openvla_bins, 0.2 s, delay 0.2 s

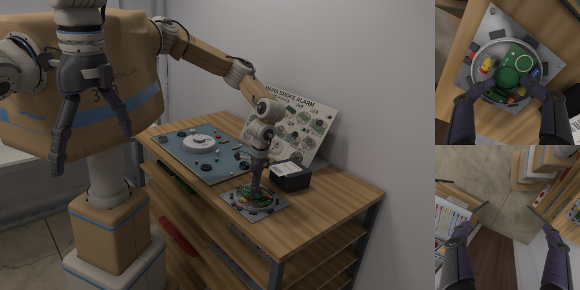R -192 2 518, -5 89 45, 44 -39 81, 126, tips 0 -74 146, 0 74 147. L 134 163 1164, -4 89 45, 29 -42 86, 44, tips 0 31 146, 0 -30 147. Base. Camera 707, 5 -89 -45

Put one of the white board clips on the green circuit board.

128 128 128 128 128 128 255 128 128 128 128 128 128 126 105 161 128 110 120 90 128 128 128 128 128 128 128 128 128
